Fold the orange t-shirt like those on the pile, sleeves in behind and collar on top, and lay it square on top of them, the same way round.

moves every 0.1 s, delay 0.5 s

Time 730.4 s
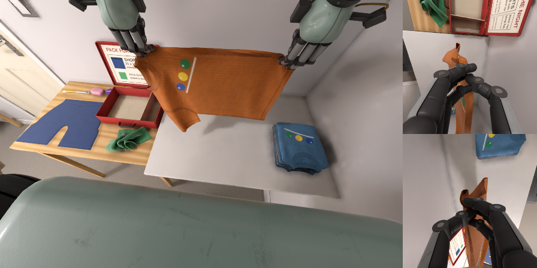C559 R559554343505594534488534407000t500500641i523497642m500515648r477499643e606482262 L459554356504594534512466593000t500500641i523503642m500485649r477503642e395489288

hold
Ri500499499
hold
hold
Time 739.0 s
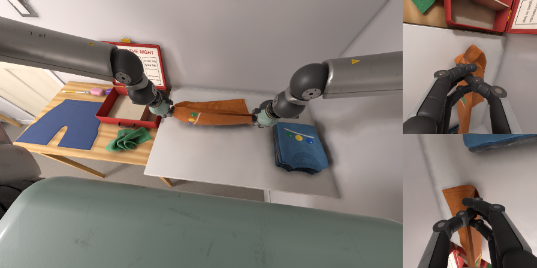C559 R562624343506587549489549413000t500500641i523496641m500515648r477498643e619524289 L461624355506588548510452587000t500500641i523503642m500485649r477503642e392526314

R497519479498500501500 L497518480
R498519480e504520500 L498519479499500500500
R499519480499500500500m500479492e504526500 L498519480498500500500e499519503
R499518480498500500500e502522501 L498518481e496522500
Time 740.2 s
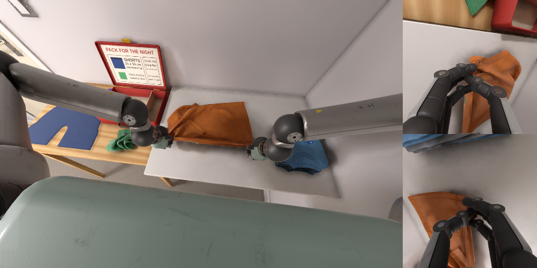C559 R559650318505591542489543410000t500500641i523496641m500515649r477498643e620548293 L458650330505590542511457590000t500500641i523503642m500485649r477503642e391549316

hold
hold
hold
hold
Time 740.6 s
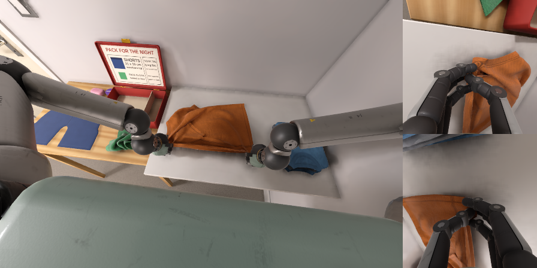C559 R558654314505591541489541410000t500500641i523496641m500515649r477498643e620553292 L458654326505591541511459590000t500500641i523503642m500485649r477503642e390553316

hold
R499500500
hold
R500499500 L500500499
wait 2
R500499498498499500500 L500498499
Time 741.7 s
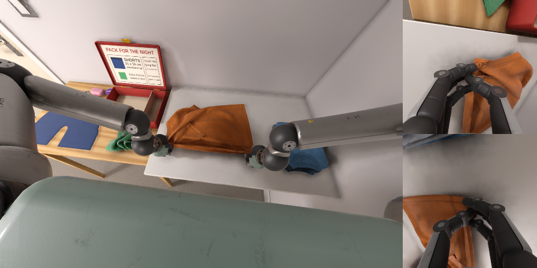C559 R558655313505591541489541410000t500500641i523496641m500515649r477498643e620553292 L458655325505591540511459591000t500500641i523503642m500485649r477503642e390553316

R499498499498500500500t500489504i500506503m500494498r500507503 L500498498497500500500t500511503i500495502m500506497r500492502
R500498498497500500500t500488502i500506501m500499498r500506501 Lt500512502i500495501m500501498r500493501
R500498498t500496501i500502500m500500499r500501500 L500498499498500501500t500503501i500498500m500500499r500498500
R500498498498500500500t500496500i500505500m500505500r500504500 L500498498498500501500t500504500i500495500m500495501r500496500
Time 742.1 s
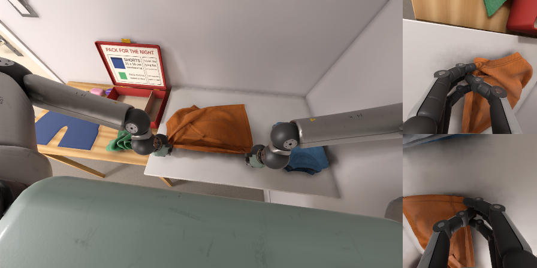C559 R558654313504593537489537408000t500497642i523503644m500514648r477503644e621552291 L457654325505592538511462592000t500503642i523496645m500486649r477497645e390552316

R500499497498500501500t500500499i500502500m500503501r500501500 L500499497498500500500t500500499i500497500m500496501r500498500
R500499496498500501500t500497500i500505500m500505501r500505500 L500500496498500500500t500504500i500494500m500494501r500495500
R499499495497500500500t500499500i500502500m500502500r500501500 L500499495497500500500t500501500i500498500m500498500r500499500
R499499495496500500500t500496500i500505500m500505500r500505500 L499499494495500501500t500504500i500496500m500496500r500496500
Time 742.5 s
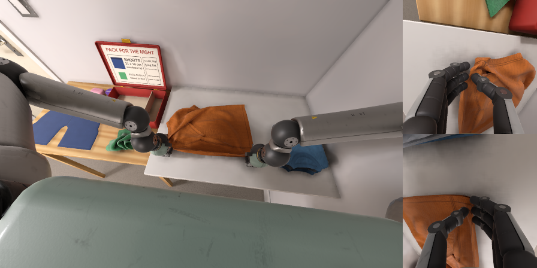C559 R558654313504594534489534407006t500486645i523510647m500510646r477511647e621551292 L457654325504593535511464593006t500514645i523490647m500491646r477488647e390551316

R499499493494500501500t500494500i500507500m500507500r500507500 L499499493494500501500t500506500i500494500m500493500r500494500
R499499491493500501500t500490500i500510500m500510500r500510500 L500499491494500501500t500510500i500490500m500490500r500490500
R499499489493500501500t500489500i500511500m500511500r500511500 L499499489493500501500t500511500i500488500m500489500r500489500
R498498487492500501500t500490500i500509500m500509500r500509500 L499498487492501501500t500509500m500491500r500491500
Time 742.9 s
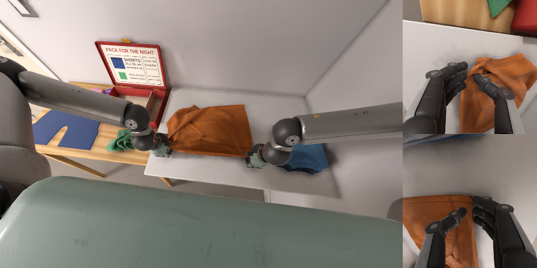C559 R558653311503595530489531405013t500484645i523514647m500514647r477515647e621551291 L457654323504595531511468594014t500517645i523485647m500485647r477485647e390551316

R498497486492500501500 L498497487492501501500t500506500
R499493488492500500500 L499494488492500500500
R499489492493500500500t500499500r500501500 L499489491493500500500m500499500
R499483498494500501500t500498500i500502500m500502500r500502500 L499483497494500501500t500502500i500498500m500498500r500498500
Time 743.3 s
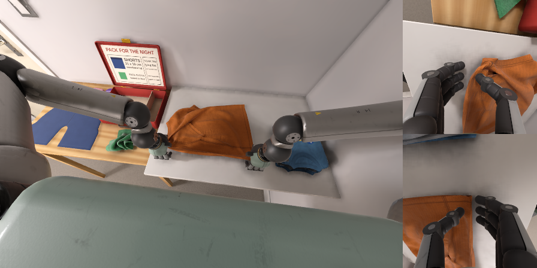C559 R557653308502597522489522403027t500477645i523522647m500522647r477522647e622550291 L457654320502597523511477597027t500523645i523478647m500478647r477478647e391549316

R501478504495501501500t500499500i500501500m500501500r500501500 L500478504495500501500i500499500m500499500r500499500
R502473512496501500500t500497500i500503500m500503500r500503500 L502473512496500501500t500503500i500497500m500498500r500497500e500479499
R502468520497500500500t500499500i500501500m500501500r500501500 L502468520t500501500i500499500m500499500r500499500e501476498
R503466527t500497500i500503500m500503500r500503500e499473497 L503466526498500501500t500503500i500497500m500497500r500497500
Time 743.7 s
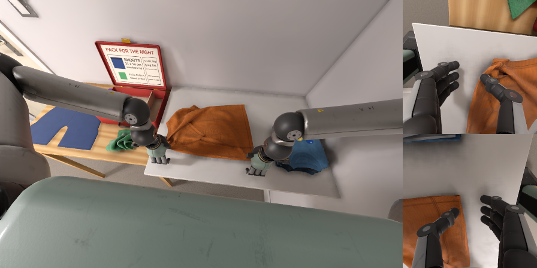C559 R557651303501599510489511401042t500470645i523529647m500529647r477529647e622547291 L456652315502599511511489599041t500530645i523471647m500471647r477471647e390547316

R504467531498500500500t500499500i500501500m500501500r500501500e494467499 L503466530497500501500t500501500i500499500m500499500r500499500e505476500
R504468534498500500500t500496500i500503500m500503500r500503500e491470501 L504468533t500504500i500497500m500497500r500497500e508475501
R503471533498500501500e489473503 L504471533498500500500e512472500
R503476531e487475504 L504476530e514475501
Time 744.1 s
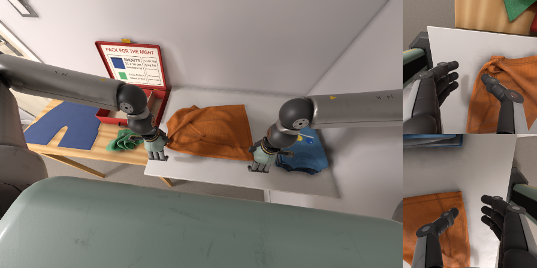C559 R557641306501600503488504401045t500468645i523531647m500531647r477530647e622539290 L457641319501600505512495599044t500532645i523469647m500470647r477469647e389538315

R503481527e487484505 L503481527
R502488520i500501500r500501500e491492505 L502487519i500499500m500499500
R502493512e494497504 L502492512
R501496505 L501496505
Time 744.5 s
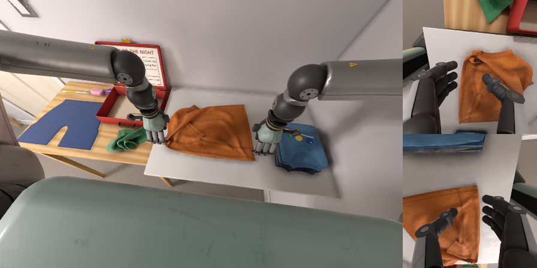C559 R559626322500600500489500401050t500465645i523533647m500533647r477533647e619526289 L459626334500600501511499599050t500535645i523467647m500467647r477467647e393527314

hold
L500499499
hold
hold
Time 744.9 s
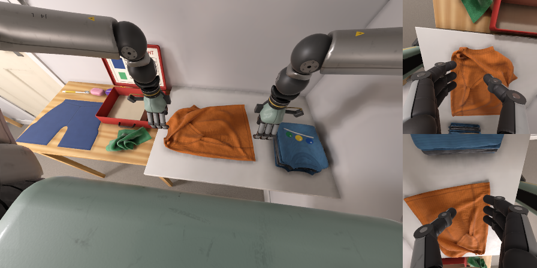C559 R560620331500600500489500401052t500464645i523534647m500534647r477534647e616521290 L460620343500600500511500599052t500536645i523466647m500466647r477466647e396523315

hold
L500500499
L499501499
hold
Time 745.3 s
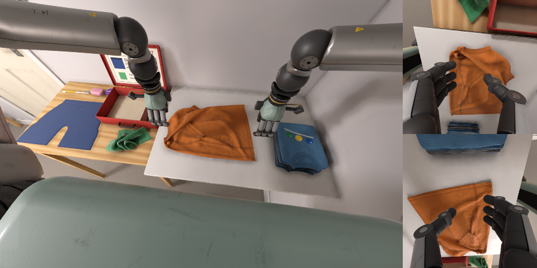C559 R560620332500600500489500401052t500464645i523534647m500534647r477534647e616521290 L460619344500600500511500599052t500536645i523466647m500466647r477466647e396522315

L500499499
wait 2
B504500500
B513500500
B522500500
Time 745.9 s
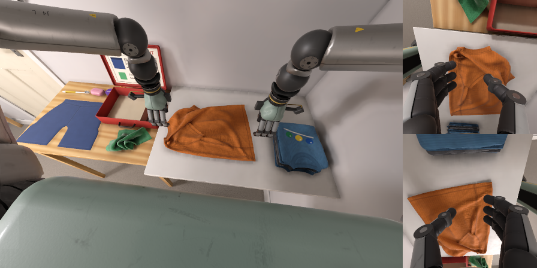C559 R560620332500600500489500401052t500464645i523534647m500534647r477534647e616521290 L460620344500600500511500599052t500536645i523466647m500466647r477466647e396523315

B525500500
B519500500
hold
L499496493
hold
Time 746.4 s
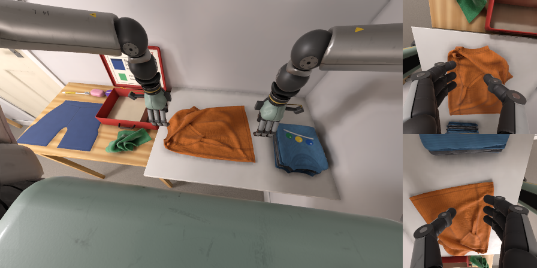C559 R560619333500600500489500401052t500464645i523534647m500534647r477534647e616521292 L460619345500600501511499599052t500536645i523466647m500466647r477466647e397523317

hold
hold
hold
hold
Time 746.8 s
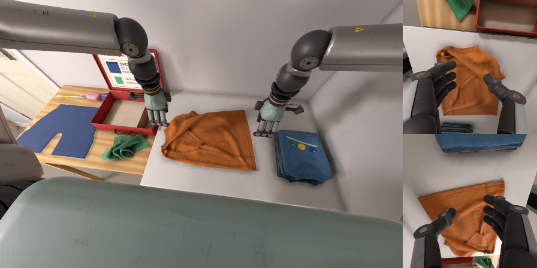C559 R560620331500600500489500401052t500464645i523534647m500534647r477534647e616521288 L460620343500600500511500599052t500536645i523466647m500466647r477466647e396522313

hold
hold
hold
R500500504 L503500503t500499500
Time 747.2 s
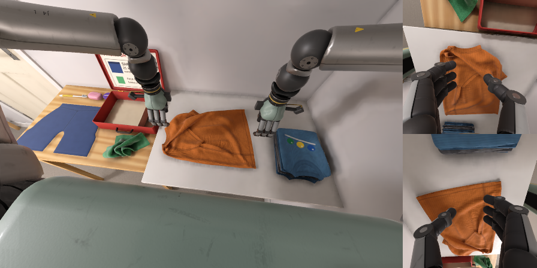C559 R560620332500600500489500401052t500464645i523534647m500534647r477534647e616521290 L460620344500600500511500599052t500536645i523466647m500466647r477466647e396523315

R499500510t500501500 L506500508t500498500i500502500m500502500r500502500
R498501515 L510501513501500500500t500497500i500501500
R497502518r500499500 L513501517502500500500t500493499i500504500m500504500r500504500
R497503523i500499500m500499500 L517503521502500500500t500497500i500503500m500503500
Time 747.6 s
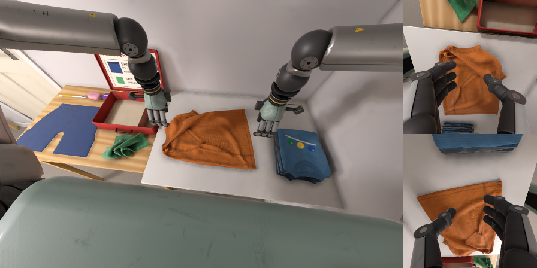C559 R560619332500600500489500401052t500464645i523534647m500534647r477534647e616521290 L460620344500600500511499599052t500536645i523466647m500466647r477466647e396523315

R497505527t500501500 L519505524502500500500t500497500i500502500
R496508528r500499500 L520507525502501499500t500490498i500506499m500506499r500506499
R496509528t500502500i500498500m500498500r500498500 L519508525503501499500t500497500i500503500m500503500r500503500
R496510526t500504500 L517510524503500500500t500497500i500505500m500505500r500504500
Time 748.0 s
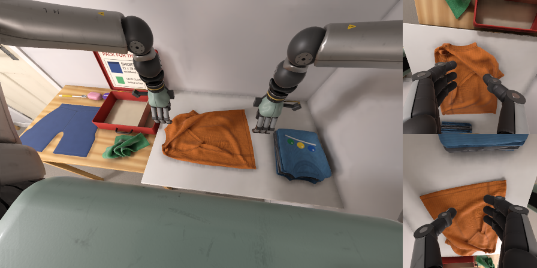C559 R559620338500600500489500401052t500465645i523534647m500534647r477534647e613522293 L464620350500600502511498599048t500533645i523467647m500468647r477468647e401523318

R496510524501501499500t500502500 L516510523503500500500t500497500i500502500m500502500r500502500
R497512523t500503500i500498500m500498500r500498500e478507515 L515512521t500489497i500506499m500506499r500506499e524507509
R496513522t500501500 L515514521503500499500t500498500i500502500m500502500r500503500
R496516521 L514516521t500497501i500504500m500504500r500505500
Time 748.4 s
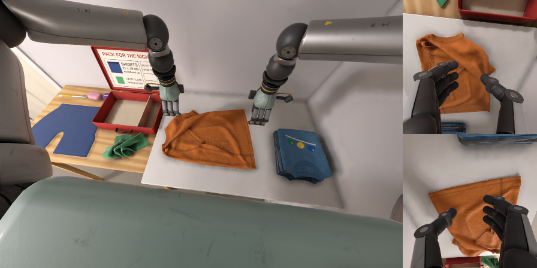C559 R558624351499600500489499401050t500465645i523533647m500533647r477533647e605524300 L472624361501600504512495599036t500527644i523472646m500472646r477473646e411525323

R496519520i500498500m500499500r500499500 L513519520503500500500t500499502i500504501m500504501r500504501
R497523520 L512523519503500500500r500504500
R497524518500500500500t500501500m500499500r500499500 L511524518503500499500t500496500i500504500m500505500r500505500
R497522514 L509522515503499499500t500496500i500505500m500505500r500505500
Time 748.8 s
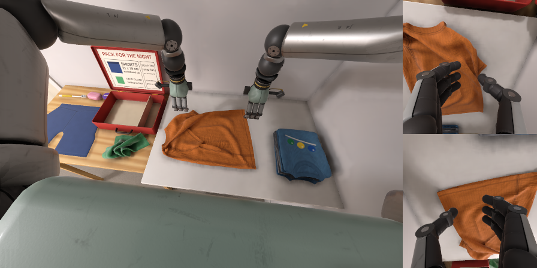C559 R556629362500600500488500401046t500468645i523531647m500531647r477531647e597527306 L479629371501600508512492599027t500521643i523476646m500476646r477477646e421528328

R497518511 L507519511t500495498i500503499m500503499r500503499
R498514507 L505514507502500500500t500489496i500506498m500506498r500506498
R499509504 L503509504t500498500i500502500m500502500r500502500
R499504501 L501504502t500498500i500501500m500501500r500501500
